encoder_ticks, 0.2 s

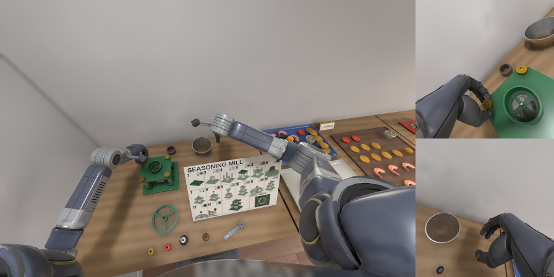R joints 35 57 -83 100 22 -93 76, 524 -139 222, 0 0 -100, 93 -36 0, 32, tips 15 23 124, 24 70 125, 6 70 126, -10 40 66, -21 39 59. L joints 70 38 -83 94 35 -61 5, 510 252 135, -1 0 -100, -98 22 1, 17, tips 16 -30 124, 24 -62 126, 6 -62 125, -10 -40 59, -21 -39 53. Torso joints 767. Base. Camera 108 -12 761, 61 -10 -79, -17 -99 0
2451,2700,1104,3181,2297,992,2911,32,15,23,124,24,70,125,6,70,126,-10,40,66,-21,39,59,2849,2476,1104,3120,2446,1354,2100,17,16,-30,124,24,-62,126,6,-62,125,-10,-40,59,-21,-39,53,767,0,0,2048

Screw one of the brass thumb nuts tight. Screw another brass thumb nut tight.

2451,2700,1104,3181,2297,992,2911,31,15,23,124,24,71,125,6,70,126,-10,40,66,-21,39,59,2826,2577,1102,3026,2755,1380,1737,2,16,-46,120,22,-53,123,6,-57,123,-10,-40,57,-20,-39,53,767,0,0,2048
